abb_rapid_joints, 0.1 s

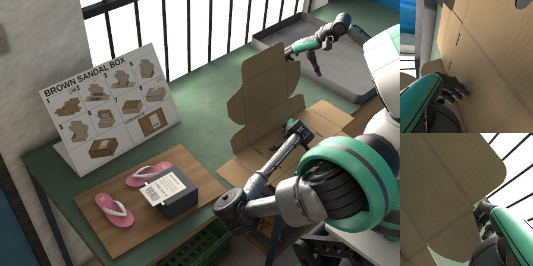R joints 34 52 -12 108 62 -82 0, 517 -294 1002, 1 -1 -100, 91 41 0, 96, tips 18 -28 116, 23 82 106, 5 84 111, -13 78 106, -32 69 91. L joints 47 21 -78 112 15 -64 -12, 402 -101 844, 59 14 -80, -8 99 11, 69, tips 15 -4 124, 20 -87 125, 4 -89 125, -12 -90 122, -27 -91 108. Torso joints 278. Base. Camera -189 792 1867, 54 -48 -69, -66 -75 1
T_ROB_R: MoveAbsJ [33.8,52.2,-11.7,108.2,61.6,-81.6,0.1], vmax, fine, tool0;
T_ROB_R: g_MoveTo 96.0;
T_ROB_R: Set_thumb [17.5,-27.8,116.2];
T_ROB_R: Set_index [23.5,82.0,105.6];
T_ROB_R: Set_middle [4.8,84.4,111.2];
T_ROB_R: Set_ring [-13.5,78.3,106.2];
T_ROB_R: Set_little [-32.1,69.0,91.4];
T_ROB_L: MoveAbsJ [46.6,20.6,-77.7,111.9,15.2,-64.2,-12.3], vmax, fine, tool0;
T_ROB_L: g_MoveTo 68.9;
T_ROB_L: Set_thumb [14.5,-4.4,124.4];
T_ROB_L: Set_index [20.4,-87.4,125.4];
T_ROB_L: Set_middle [4.0,-89.1,125.2];
T_ROB_L: Set_ring [-12.4,-90.0,121.6];
T_ROB_L: Set_little [-27.4,-91.3,108.5];
Set_torso [277.7];
Set_base [0.0,0.0,0.0];

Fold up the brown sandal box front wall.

T_ROB_R: MoveAbsJ [25.5,57.4,-3.1,113.4,73.3,-82.5,-9.0], vmax, fine, tool0;
T_ROB_R: g_MoveTo 95.3;
T_ROB_R: Set_thumb [17.2,-31.5,114.3];
T_ROB_R: Set_index [23.0,81.6,105.7];
T_ROB_R: Set_middle [4.8,84.3,111.2];
T_ROB_R: Set_ring [-13.5,78.2,106.2];
T_ROB_R: Set_little [-31.4,69.6,91.5];
T_ROB_L: MoveAbsJ [45.6,20.3,-79.7,111.3,9.2,-64.4,-11.3], vmax, fine, tool0;
T_ROB_L: g_MoveTo 72.9;
T_ROB_L: Set_thumb [14.4,-4.1,124.0];
T_ROB_L: Set_index [23.4,-95.8,125.2];
T_ROB_L: Set_middle [4.0,-88.9,125.3];
T_ROB_L: Set_ring [-12.5,-89.4,121.6];
T_ROB_L: Set_little [-27.5,-90.9,108.5];
